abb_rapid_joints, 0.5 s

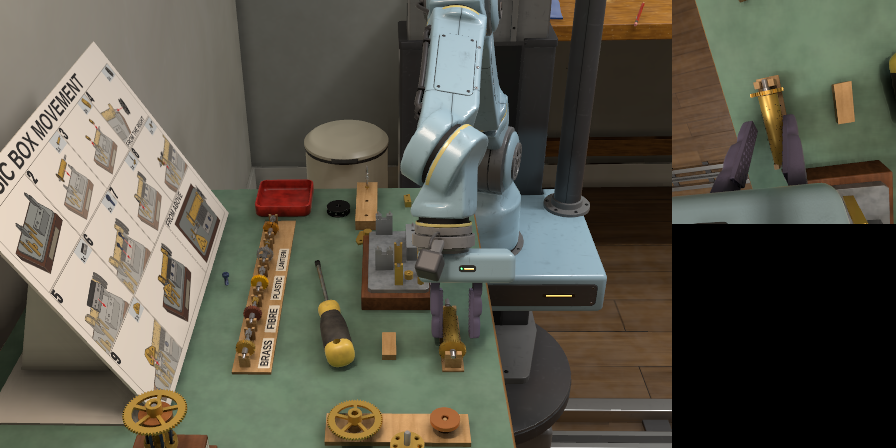R joints 20 27 12 84 -16 52 157, 661 -109 24, 42 -1 -91, 0 -100 1, 29. Torso joints 267. Base. Camera 1441 -172 641, -85 -6 -52, -5 100 -4
MoveAbsJ [19.6,26.5,11.8,84.2,-15.8,52.3,157.2], vmax, fine, tool0;
g_MoveTo 29.3;
Set_torso [266.6];
Set_base [0.0,0.0,0.0];

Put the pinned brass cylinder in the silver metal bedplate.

MoveAbsJ [19.8,26.5,12.1,84.1,-15.7,52.5,156.5], vmax, fine, tool0;
g_MoveTo 11.0;
Set_base [0.0,-0.3,0.0];
